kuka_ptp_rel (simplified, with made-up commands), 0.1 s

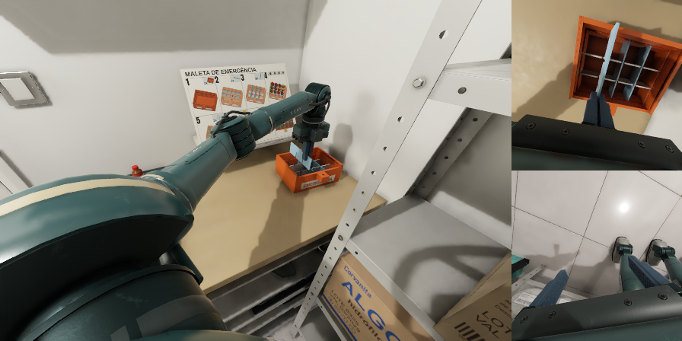R joints -58 4 9 81 -158 25 -39, -104 -300 478, -1 0 -100, -31 95 0, 110. L joints 85 31 -67 42 -108 100 -105, 620 349 968, 0 -1 -100, 92 -40 0, 2. Torso joints 369. Base. Head 46 35. Camera 91 63 1314, 57 58 -58, 72 -70 0

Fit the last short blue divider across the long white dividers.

L: PTP_REL {A1 -0.56, A2 -0.04, A3 -0.09, A4 -0.22, A5 -0.04, A6 -0.67, A7 -0.17}
L: GRIP(0.0)
